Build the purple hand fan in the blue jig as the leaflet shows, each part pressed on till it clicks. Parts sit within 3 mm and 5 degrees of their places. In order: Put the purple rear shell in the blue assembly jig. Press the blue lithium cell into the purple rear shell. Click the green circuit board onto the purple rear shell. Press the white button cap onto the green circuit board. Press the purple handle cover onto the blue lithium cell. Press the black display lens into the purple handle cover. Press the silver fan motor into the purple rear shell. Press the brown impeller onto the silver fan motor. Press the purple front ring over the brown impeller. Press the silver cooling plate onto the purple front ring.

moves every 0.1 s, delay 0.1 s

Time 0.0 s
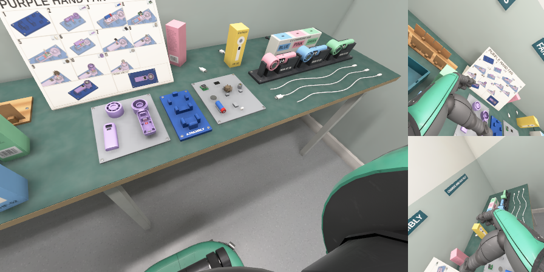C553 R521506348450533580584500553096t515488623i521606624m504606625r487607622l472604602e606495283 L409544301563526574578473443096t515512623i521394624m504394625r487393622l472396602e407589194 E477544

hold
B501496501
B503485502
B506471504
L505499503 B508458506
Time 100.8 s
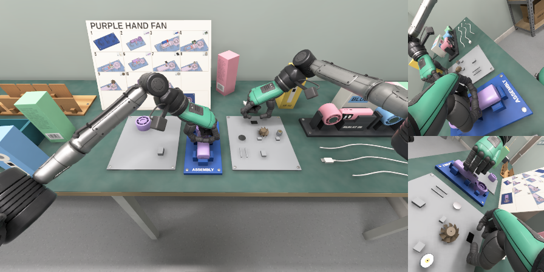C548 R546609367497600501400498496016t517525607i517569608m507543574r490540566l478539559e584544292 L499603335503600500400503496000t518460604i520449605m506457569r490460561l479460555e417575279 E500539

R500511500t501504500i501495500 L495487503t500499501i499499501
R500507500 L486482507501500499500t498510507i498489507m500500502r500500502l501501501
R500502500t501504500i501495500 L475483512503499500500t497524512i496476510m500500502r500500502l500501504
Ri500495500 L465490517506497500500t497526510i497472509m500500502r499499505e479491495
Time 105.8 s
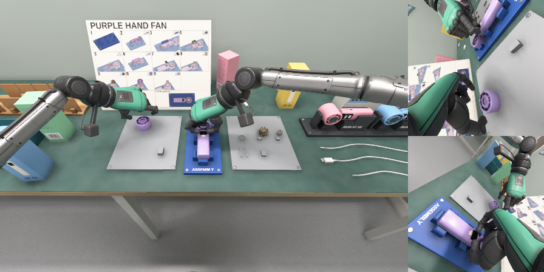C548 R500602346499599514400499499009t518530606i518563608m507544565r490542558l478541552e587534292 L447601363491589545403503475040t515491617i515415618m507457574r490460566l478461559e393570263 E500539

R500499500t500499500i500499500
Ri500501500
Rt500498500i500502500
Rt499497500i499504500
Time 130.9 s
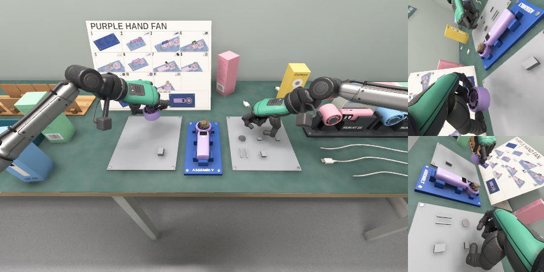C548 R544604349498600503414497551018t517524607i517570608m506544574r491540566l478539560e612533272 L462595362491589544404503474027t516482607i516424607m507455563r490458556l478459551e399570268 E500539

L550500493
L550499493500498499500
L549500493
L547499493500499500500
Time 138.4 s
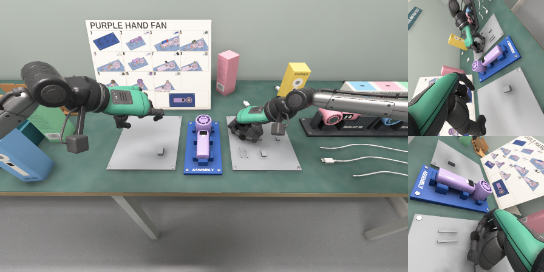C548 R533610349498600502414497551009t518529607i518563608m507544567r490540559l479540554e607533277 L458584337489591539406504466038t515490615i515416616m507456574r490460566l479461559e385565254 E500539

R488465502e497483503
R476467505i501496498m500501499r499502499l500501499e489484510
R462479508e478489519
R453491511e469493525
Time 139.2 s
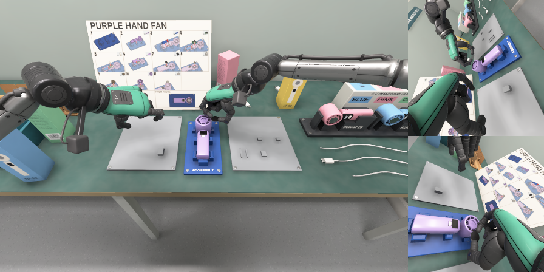C548 R505595355498600502414498551010t518529607i518563608m507545565r490542557l478541552e588526291 L458584337489591539406504466038t515490615i515416616m507456574r490460566l479461559e386565254 E500539

R488499502
hold
R501499500501500500500
R501500500
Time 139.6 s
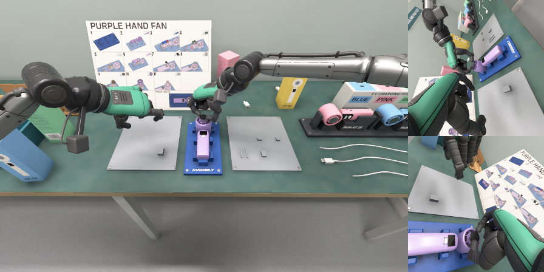C548 R500595356498600502414497552010t518529607i518563608m507545565r490542557l478541552e585526292 L458584337489591539406504466038t515490615i515416616m507456574r490460566l479461559e385565254 E500539

hold
hold
R500501499502500500500
R500503499503500499500
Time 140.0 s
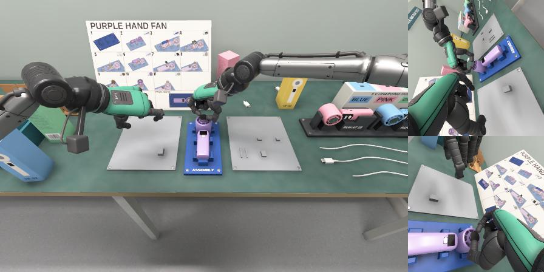C548 R500595356498600504414497552010t518529607i518563608m507545565r490542557l478541552e585526292 L458584337489591539406504466038t515490615i515416616m507456574r490460566l479461559e385565254 E500539

R500504500504500499500
R499504500504500499500
R500504500
R500504500
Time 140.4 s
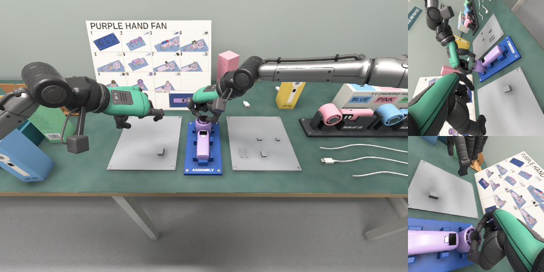C548 R500597356500600509414495551010t518529607i518563608m507545565r490542557l478541552e585526292 L458584337489591539406504466038t515490615i515416616m507456574r490460566l479461559e385565254 E500539

hold
hold
R500500500i500497499
R500499500t500501500i500499500
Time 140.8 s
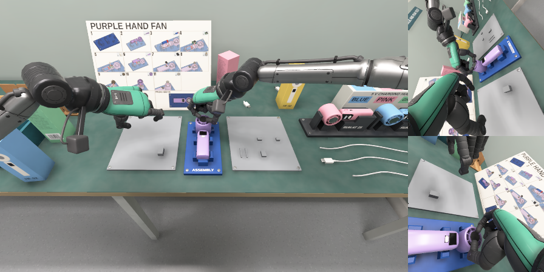C548 R500598357500600509414495551009t518529607i518563608m507545565r490542557l478541552e585526292 L458584337489591539406504466038t515490615i515416616m507456574r490460566l479461559e385565254 E500539

Rt500499500i500501500
Rt500498500
Rt500497500i500502500
Rt500497500i500503500
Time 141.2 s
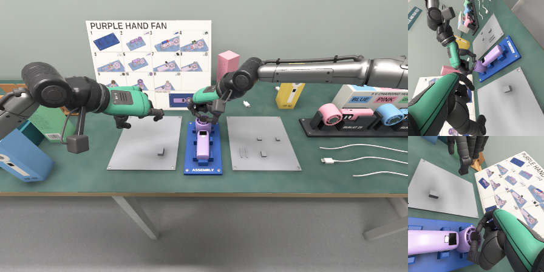C548 R500597357500600509414495551012t518527607i518564608m507545565r490542557l478541552e585526292 L458584337489591539406504466038t515490615i515416616m507456574r490460566l479461559e385565254 E500539

Ri500504500m500499502r500500502l500500502
Ri499503500m500499505l501498503
Rm500500506r500498506l501497503
Rm500500506l500499503
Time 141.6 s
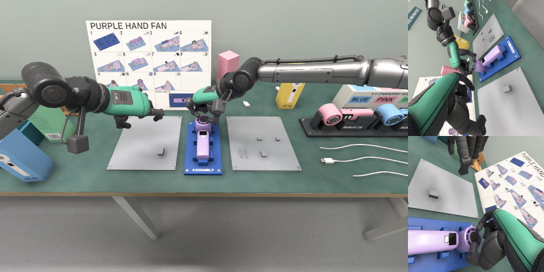C548 R500597357500600509414495551015t518526607i517568608m507544569r490541560l479539555e585526292 L458584337489591539406504466038t515490615i515416616m507456574r490460566l479461559e385565254 E500539

R501498499499500500500m500500504r500499505l500500502
R501497500497500501500m500500503r500500502l500500502
R501497500496500501500r500500502l501499502
R501499500496500501500t500503500i501497500l501500503
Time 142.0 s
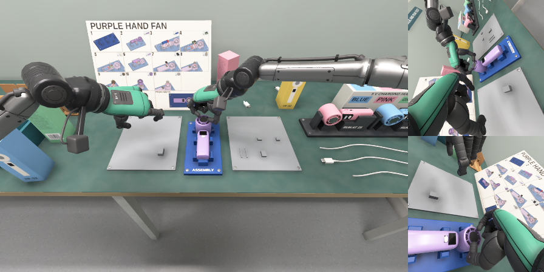C548 R501597356499600505414496552015t518526607i517568608m507544574r490540565l478539557e585527292 L458584337489591539406504466038t515490615i515416616m507456574r490460566l479461559e385565254 E500539

R500498500t500505500i501495500
R500497500i501495500
Rt500503500i500495500
Ri500495500
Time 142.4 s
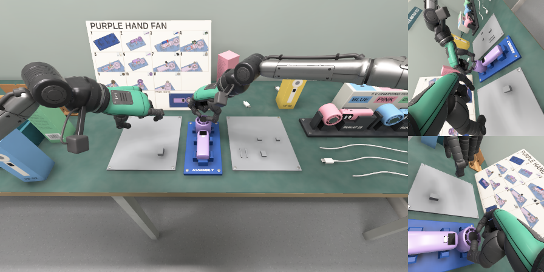C548 R501596356498600503415497552008t518530607i518562608m507544574r490540566l479539560e585527292 L458584337489591539406504466038t515490615i515416616m507456574r490460566l479461559e385565254 E500539

Rt500502500i501495500
Rt500502500i501496500
Rt500503500
Rt500504500
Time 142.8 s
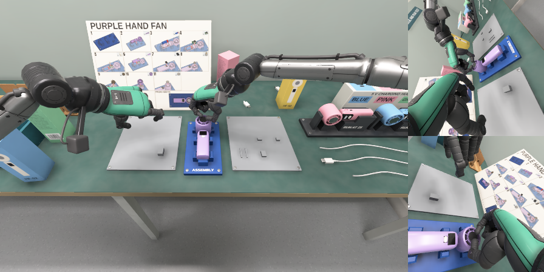C548 R501596356498600503415497552002t518533607i519557608m507544574r490540566l479539560e585527292 L458584337489591539406504466038t515490615i515416616m507456574r490460566l479461559e385565254 E500539

Rt500504500
Rt500500499i500498499
Rt501504496i501493496m500500498r500500498l500500498
Rt500499499i500499499m499500500r500500501l500499500
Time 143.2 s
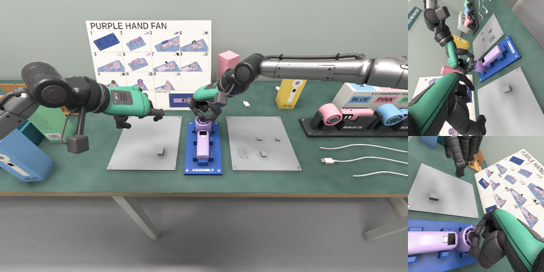C548 R501596356498600503415497552000t518536605i519554607m507544574r490540565l479539559e585527292 L458584337489591539406504466038t515490615i515416616m507456574r490460566l479461559e385565254 E500539

R500500500t500505498i500496498m500500499r500500499l500500499
R500503500t499500502i499504502m500500501r500500501l500500501
R500507499
R500509499e498501501
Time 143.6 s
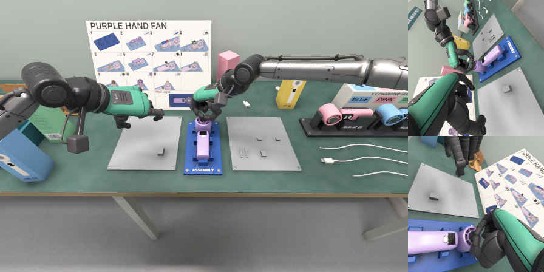C548 R501597356498600503415497552000t517538606i519555607m506544574r490540566l478539559e585528292 L458584337489591539406504466038t515490615i515416616m507456574r490460566l479461559e385565254 E500539

R500510499t500499501e498501501
R500514500e497505502
R500517500i499502502e497507502
R501517499
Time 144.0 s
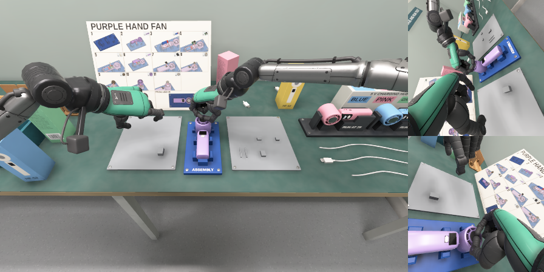C548 R500598357497600504415495552000t517538604i519555605m506544574r490540566l478539560e585528294 L458584337489591540406504466038t515490615i515416616m507456574r490460566l479461559e385565255 E500539

Rt501504499i500497500m500500499r500500498l501500499
Rt502510497i502492497m500500497r500500497l501500497
Rt502513494i502489495r500500497
R501513498m500500497r500500497l501500497
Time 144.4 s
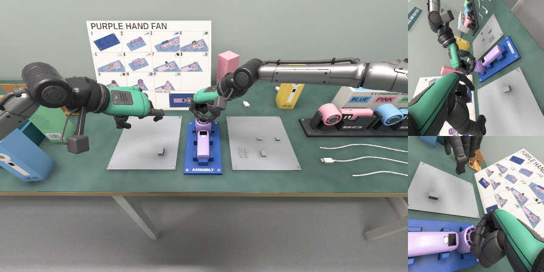C548 R500598357497600504415495552000t518541602i521553603m506544571r490540563l479539557e585528293 L458584337489591539406504466038t515490615i515416616m507456574r490460566l479461559e385565254 E500539

R502503498t501508497i500492498m500500497r500500497
R502491498i500493498l500500498
R504478498t500501500i499499500m500499500r500501500l500501500
R508468497t500489503i498512502m500499503r500500502l500500503
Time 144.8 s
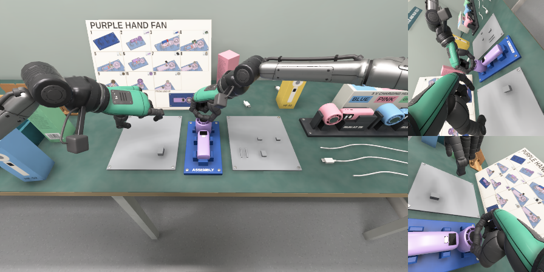C548 R501594356498600503415497552000t517541604i519552605m507544569r490540561l479539555e586526291 L458584337489591539406504466038t515490615i515416616m507456574r490460566l479461559e385565253 E500539

R521472490503498498500t499479502i497521502m500499504e519483488
R534480484506497497500t499481503i497520502r500500502l500500504e531482479
R541489480510495495500t499487502m500501503r500500502l500500502e537488473
R543495478514493492500t500495500r500500502
